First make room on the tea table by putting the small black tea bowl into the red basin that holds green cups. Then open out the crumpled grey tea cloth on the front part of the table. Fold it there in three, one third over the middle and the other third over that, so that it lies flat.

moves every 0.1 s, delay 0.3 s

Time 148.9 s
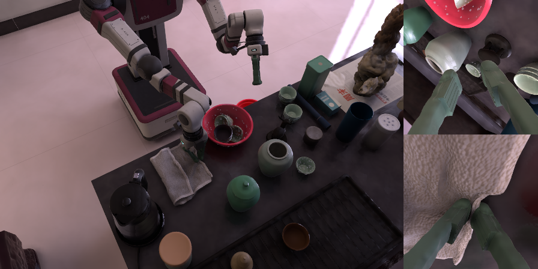C558 R496757385511597480587500549003e456702446 L551714437509568427526569568023e528727506

hold
R499505501
hold
hold
R499499500501500499500
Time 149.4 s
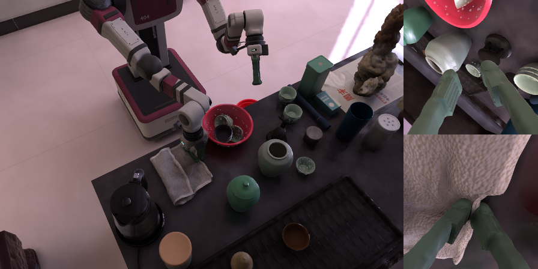C558 R497757385511597480587500549003e456701446 L551714437509568427526569568023e528727506

R497496499502500498500
R494490497503500495500
R492482496504500492500
R489476494505500490500
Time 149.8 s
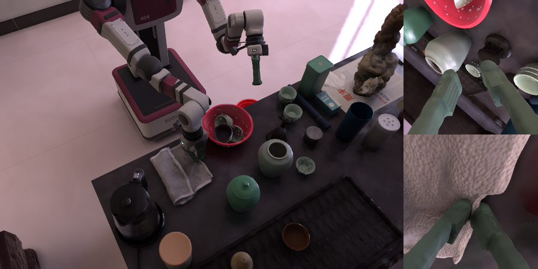C558 R496757385512597481587499549003e455702446 L551714437509568427526569568023e528727506

R485474491506500488500
R480477488507500487500
R477483486507500486500
R474491483506499487500
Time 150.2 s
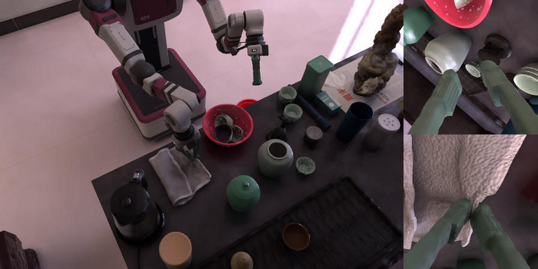C558 R492749383524596486586485548003e449706443 L551714437509568427526569568023e528727506

R472500482504499490500
R472509483502500492500
R474516485500500494500
R479518487499500497500
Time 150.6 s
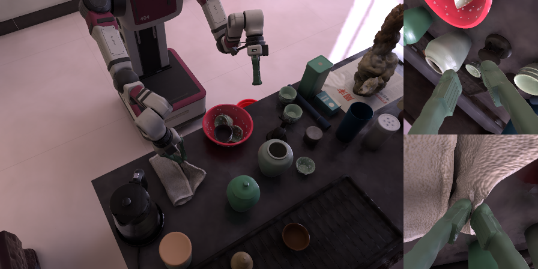C558 R481743376542590495581465546002e435707435 L551714437509568427526569568023e528727506

R484518490498501499500
R490514494
R495509497498500500500
R498504499499500500500
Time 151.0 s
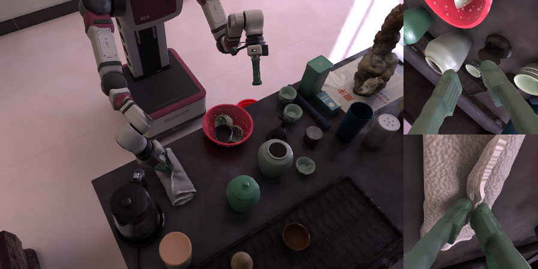C558 R471749370549587495578459546002e425708431 L551714437509568427526569568023e528727506

R499502500
hold
hold
hold
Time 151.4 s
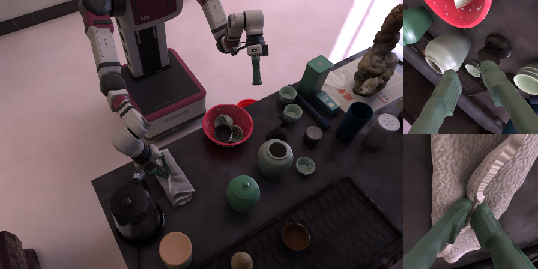C558 R469753369549587493579459547002e423709432 L551714437509568427526569568023e528727506

hold
R500499500500500501520
R499499500499500502500
R497499501498500504500
R494498501498500507500
R490498500497501510500
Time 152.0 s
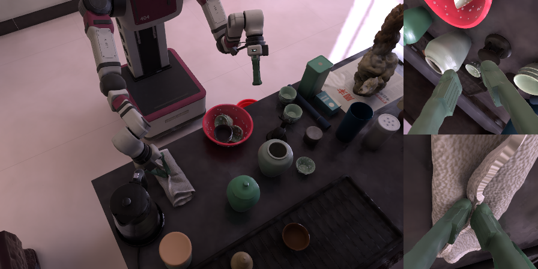C558 R469753369548587493579460547002e424709432 L551714437509568427526569568023e528727506

R487498501496501512500
R483499502495500514500
R481498502495500515500
R482496505495500513500
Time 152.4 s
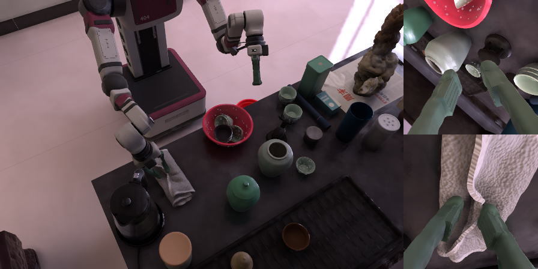C558 R465752369537592489584472547022e425710433 L551714437509568427526569568023e528727506

R484492507496500510500
R487486510496500507500
R491481513497500503500
R494480514497500501500
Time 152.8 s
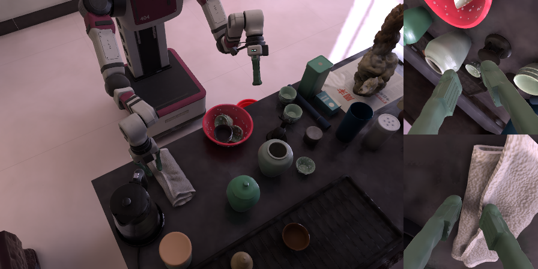C558 R457750371518597482587493549022e426713436 L551714437509568427526569568023e528727506

R495481513498500500500
R497486510499500500500
R498492506
hold
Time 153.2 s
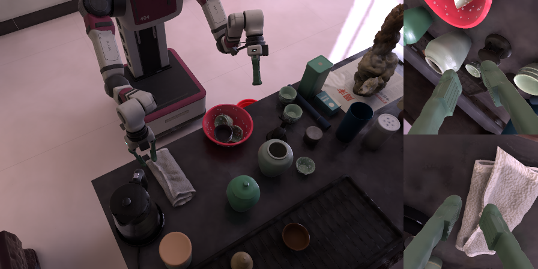C558 R454742376514596476587500549022e424718439 L551714437509568427526569568023e528727506

R500499500
hold
hold
hold
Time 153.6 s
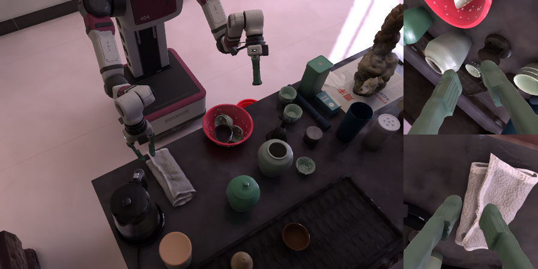C558 R453739379514596476587500548022e423719439 L551714437509568427526569568023e528727506

R504499498499500499507
R509499494497500499500
R516500489496501498500
R522500484495501498500
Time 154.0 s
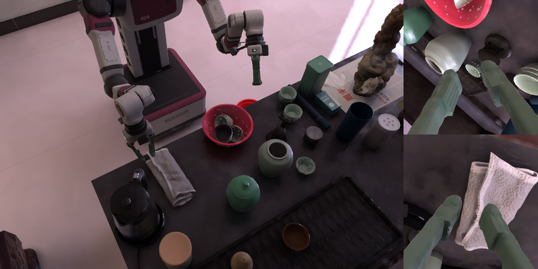C558 R453739378514596476587500549022e424719439 L551714437509568427526569568023e528727506

R528499480493501497500
R531498478492502497500
R532500476491502496500
R531502475490502495500
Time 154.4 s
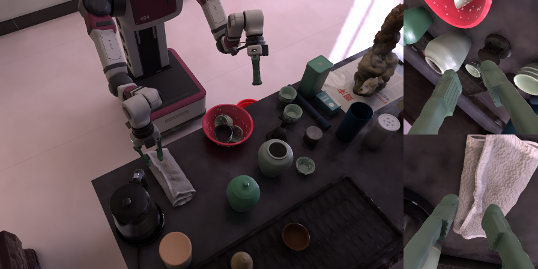C558 R461739372516594469588500548029e428716439 L551714437509568427526569568023e528727506

R529505474489502494500
R526507474488502493500
R521510477489502493500
R516512481491501495500
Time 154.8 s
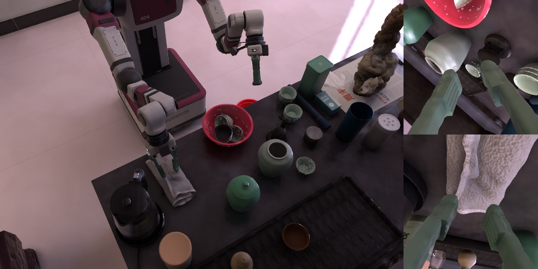C558 R474740362520588457589501545029e437710438 L551714437509568427526569568023e528727506

R511513487493501497500
R506514493496500497500
R502515497498500498500
R500515498
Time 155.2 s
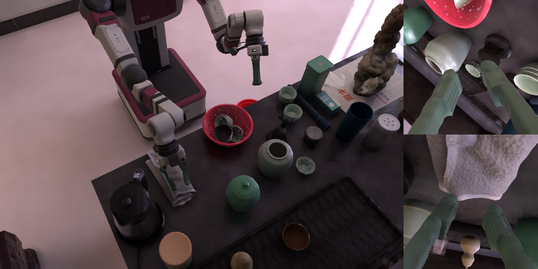C558 R483744352526579445590500543029e442706438 L551714437509568427526569568023e528727506

R501514499
R501512499
R500508499
R500505500
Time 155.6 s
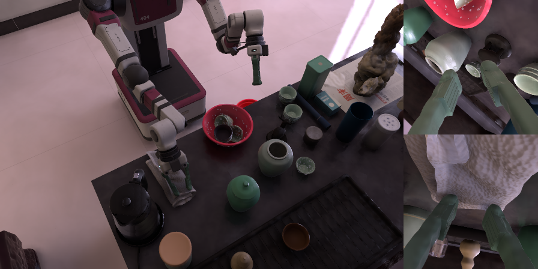C558 R484751351527578443591500543029e443704438 L551714437509568427526569568023e528727506

hold
hold
hold
R499499501
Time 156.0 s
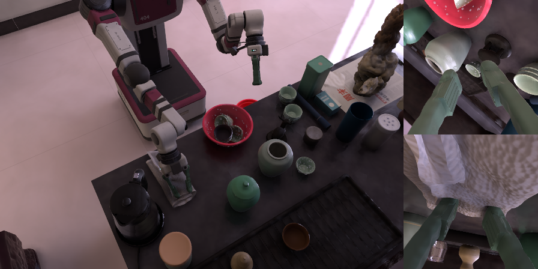C558 R484754351527577443591500542029e445702437 L551714437509568427526569568023e528727506

R498495501501500501500
R497489503502500502500
R496483505503500502500
R493482508505499502500
R491482510506499503500
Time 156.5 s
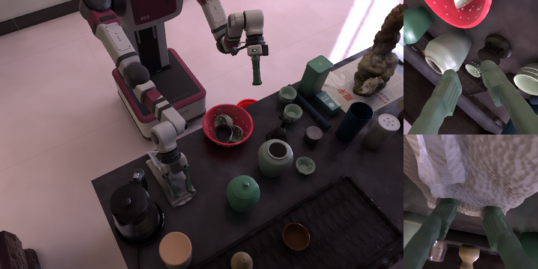C558 R484753351527578443590500543029e444703438 L551714437509568427526569568023e528727506

R489487513507498504500
R489491514507498504500
R492494510506498503500
R495497506504499502500
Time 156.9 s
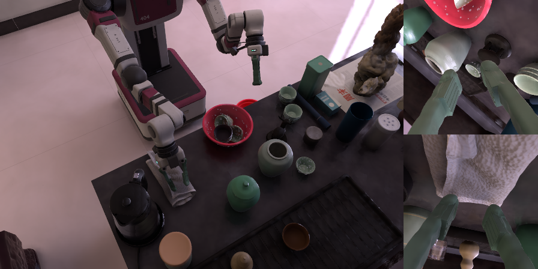C558 R481746354524582449590500543029e442706437 L551714437509568427526569568023e528727506

R497498503
hold
hold
hold
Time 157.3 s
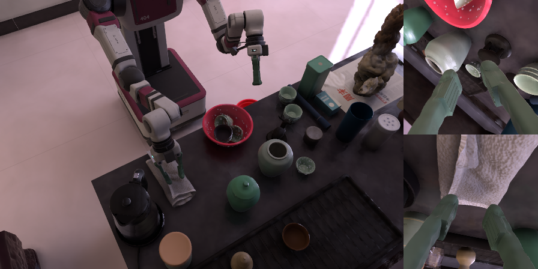C558 R477743359522587456589500546029e440707437 L551714437509568427526569568023e528727506

R502501498500500499526
R503502496498500499500
R504502493496500498500
R506503491495500497500
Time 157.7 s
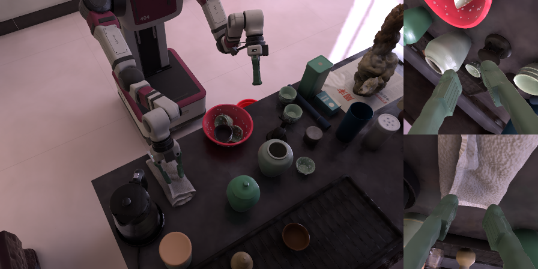C558 R477743359522587457589500546029e439707437 L551714437509568427526569568023e528727506

R507505488494500496500
R508506486493500496500
R507508488494500497500
R506510491495500497500
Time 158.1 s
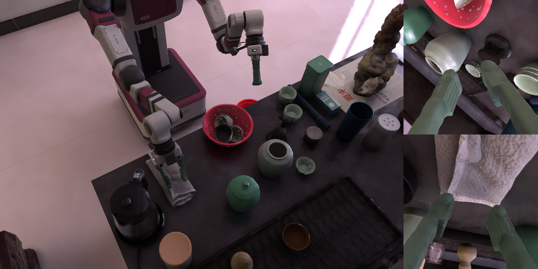C558 R479744355525584452589500546042e440707437 L551714437509568427526569568023e528727506

R503513495
R501514497498500499500
R501513498
R501512500
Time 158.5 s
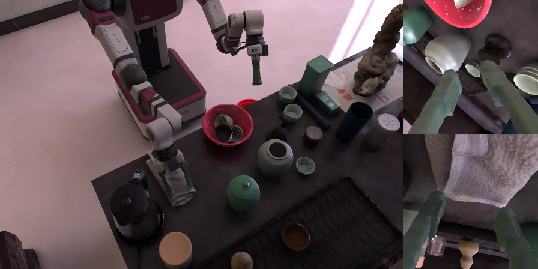C558 R482748351529579445589499546055e441705437 L551714437509568427526569568023e528727506

R501508500
R500505500
hold
hold
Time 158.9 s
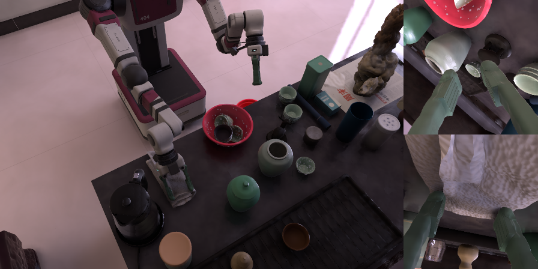C558 R482754350529578444589500546055e443704437 L551714437509568427526569568023e528727506

R500502501
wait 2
R499498501501500501500
R498493502502500501500
R496488505504500502500
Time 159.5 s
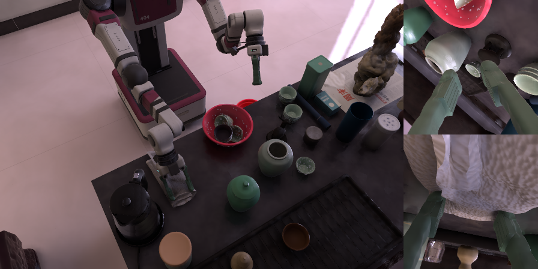C558 R482754350529578444589500546055e443703437 L551714437509568427526569568023e528727506

R494484509506500503500
R491485514508500505500
R488489519510499506500
R486494522513498507500
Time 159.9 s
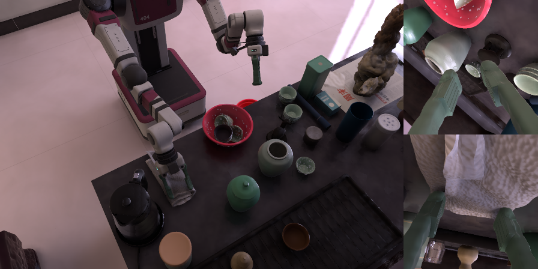C558 R481752351528580447589500546055e442704437 L551714437509568427526569568023e528727506

R485499523514498508500
R486503521512499507500
R489506517510499505500
R493510511507499504500
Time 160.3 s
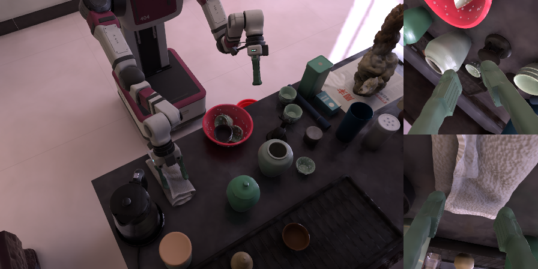C558 R477747359521589460588500547055e440706437 L551714437509568427526569568023e528727506

R496513506
R498514502501500501500
R499514500
R501510500
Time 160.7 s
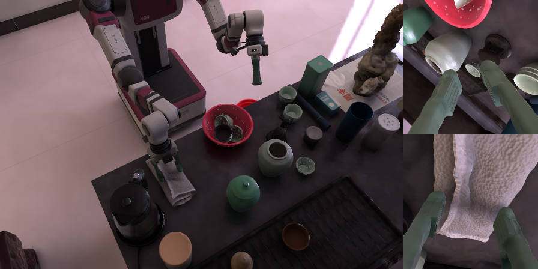C558 R472750366515595474587500548055e439706436 L551714437509568427526569568023e528727506

R501506500
R500504500
hold
hold
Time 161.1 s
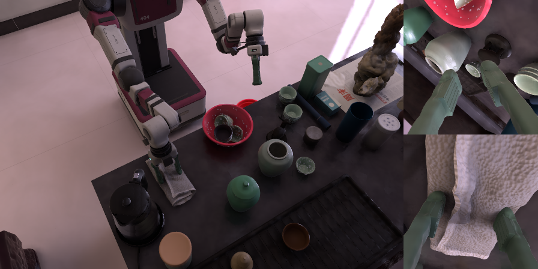C558 R472755367514596474587500548055e440707437 L551714437509568427526569568023e528727506

hold
R499498501501500501500
R497493503502500501500
R494488507503500502500
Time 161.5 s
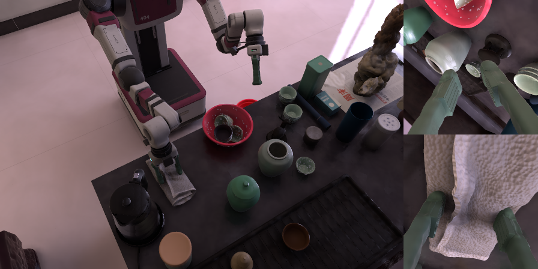C558 R472755367514596474587500548055e440707437 L551714437509568427526569568023e528727506

R492484511505500503500
R488485518506499503500
R484489524507499504500
R483497526507499504500
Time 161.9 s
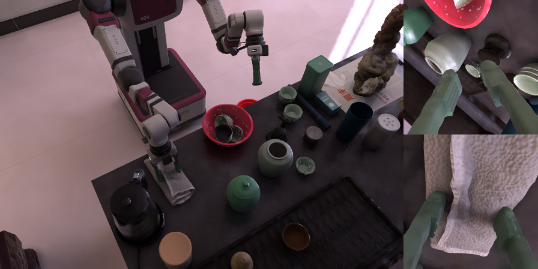C558 R471753369513597477587500549055e439707437 L551714437509568427526569568023e528727506

R484503523507499504500
R489510517505500503500
R494514510503500502500
R497515504
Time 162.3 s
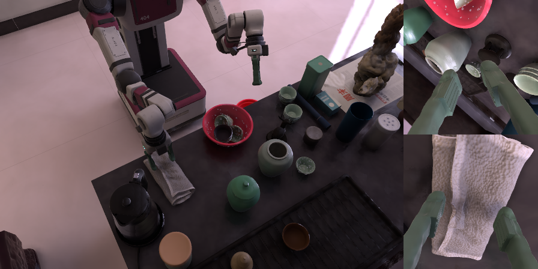C558 R465748378508599486587500550055e435712438 L551714437509568427526569568023e528727506

R499514501
R500510500
R500507500
hold
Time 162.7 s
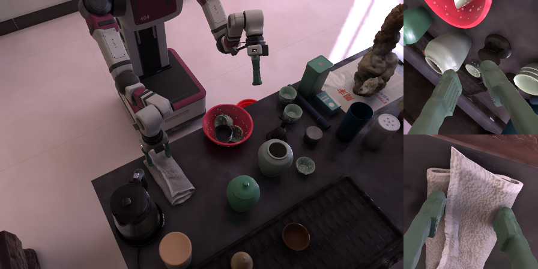C558 R461753383505599491587500550055e434716441 L551714437509568427526569568023e528727506

hold
hold
R500498501500500499500
R500493501499500499500
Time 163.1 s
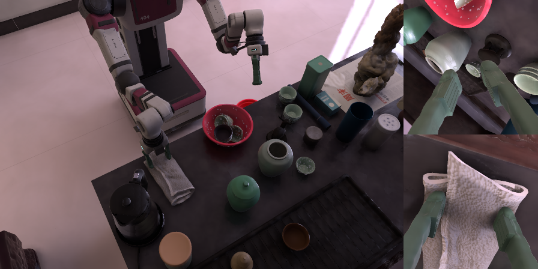C558 R461756383505599491587500550055e434717441 L551714437509568427526569568023e528727506

R498486502497500498500
R497479504495500497500
R495476506492500496500
R493477509491500495500
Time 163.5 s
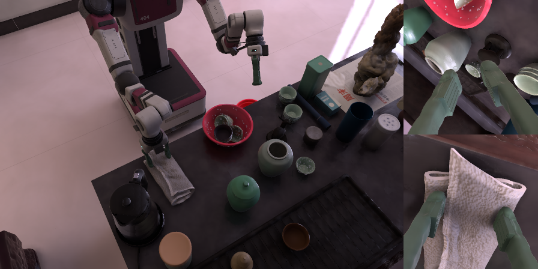C558 R461754383506599490587500550055e433717442 L551714437509568427526569568023e528727506

R491480511490501493500
R490483511488501493500
R489484512487501493500
R488483513488501493500
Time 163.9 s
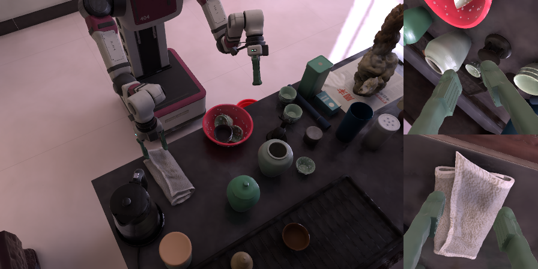C558 R459744387513597477587500550055e430722445 L551714437509568427526569568023e528727506

R489483513488501493500
R489483513488501493500
R490485512489501493500
R491488510491501494500
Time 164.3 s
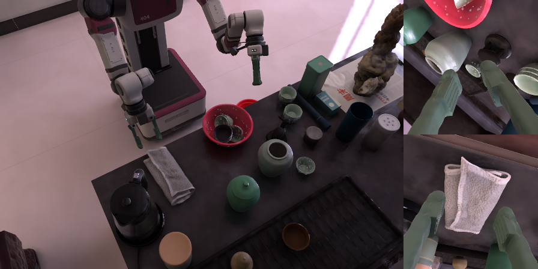C558 R454736392523588459588500548055e425730453 L551714437509568427526569568023e528727506

R494491506494500496500
R497494503496500498500
R498498502
hold
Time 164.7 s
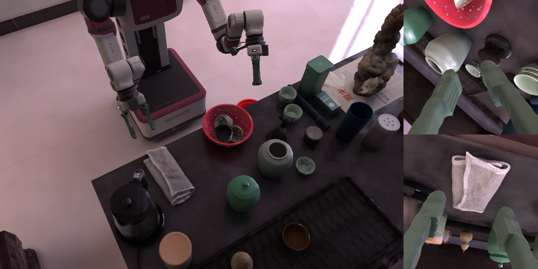C558 R450730397530578445588499547055e422736461 L551714437509568427526569568023e528727506

R500500500
hold
R501500499500500500474
R503502497501500501500
R507504493503500502500
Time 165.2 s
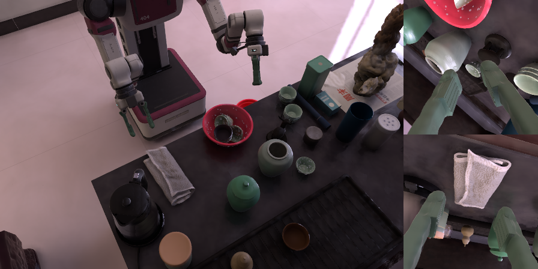C558 R449729398531576443588499547055e421737462 L551714437509568427526569568023e528727506

R513508486507499504500
R519512479509499506500
R523516474511499507500
R526517472513499508500
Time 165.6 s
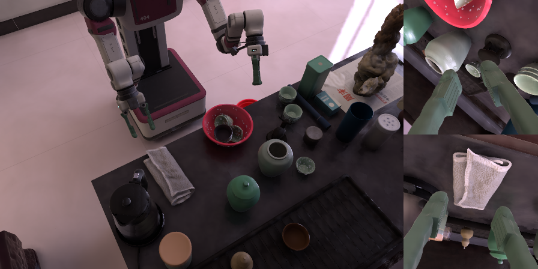C558 R451730396530578445588500547047e422736461 L551714437509568427526569568023e528727506

R526519471513499508500
R524521472512499507500
R520523476510499506500
R516523481507499504500
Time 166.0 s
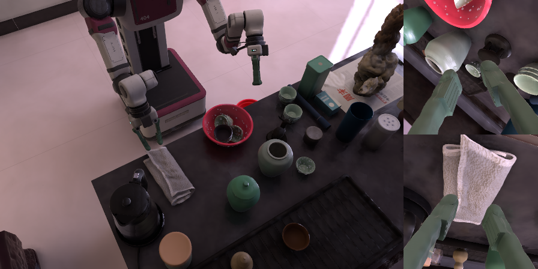C558 R460737385522589460587500549029e428727449 L551714437509568427526569568023e528727506

R510522487504500502500
R505520493502500501500
R503517496
R502513498
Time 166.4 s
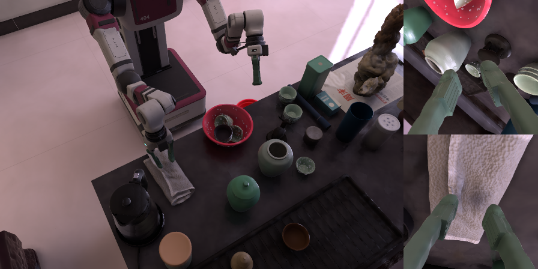C558 R469747375514596476587500550029e436713440 L551714437509568427526569568023e528727506

R500509500
R500506500
R500504500
hold
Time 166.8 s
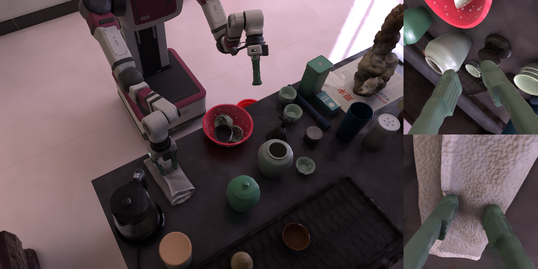C558 R471754372513597478587500550029e438711439 L551714437509568427526569568023e528727506

hold
hold
R500503499500500500500
R501503498
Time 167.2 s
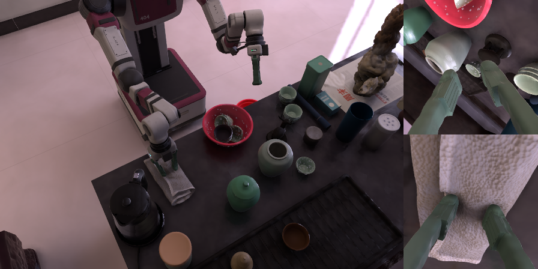C558 R471755372513597477587500550029e438711439 L551714437509568427526569568023e528727506

R503503495499500500500
R505502492498501499500
R506502490497501498500
R507501489497501498500
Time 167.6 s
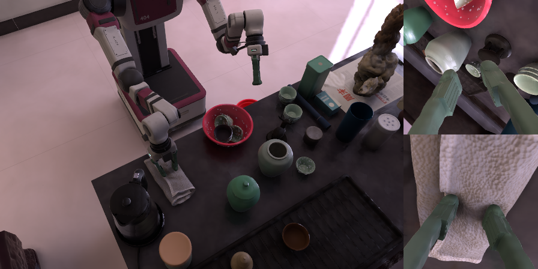C558 R471755372513596477587500550029e438711439 L551714437509568427526569568023e528727506

R505500491498501499500
R504501494498500499500
R502501497
hold
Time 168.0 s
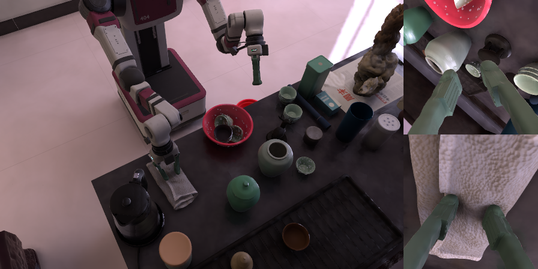C558 R473755368515595473587500549029e440708438 L551714437509568427526569568023e528727506

R500501499
hold
hold
hold
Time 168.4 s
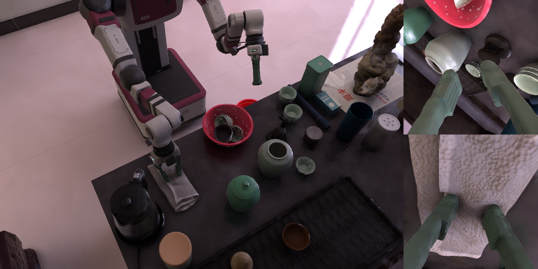C558 R474755366516595472587500549029e441707437 L551714437509568427526569568023e528727506

R500497500
R500493500
R499487501
R498481503499501499500
R494477508497501498500
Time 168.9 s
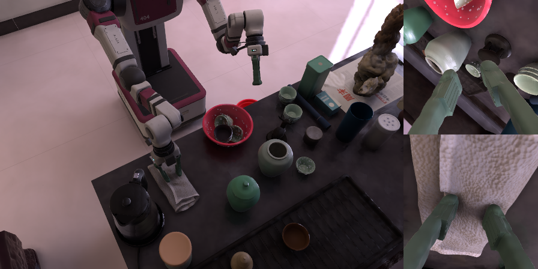C558 R474754366516595472587500549029e441707437 L551714437509568427526569568023e528727506

R488476514495500497500
R482476521492500495500
R478477527491500494500
R475479531490500494500
